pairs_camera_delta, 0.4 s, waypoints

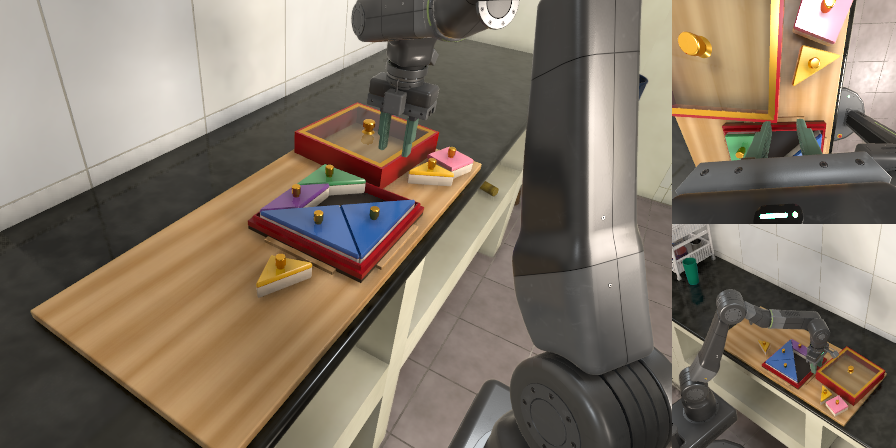R 109 -144 882, -6 80 59, 87 34 -36, 36. Base. Camera 521, 6 -80 -60

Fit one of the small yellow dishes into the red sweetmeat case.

position x=+75 y=-4 z=+46 rotation rx=-0.5 ry=+9.4 rz=+6.7 | base forward=+0 left=+1 turn_left=+0.0
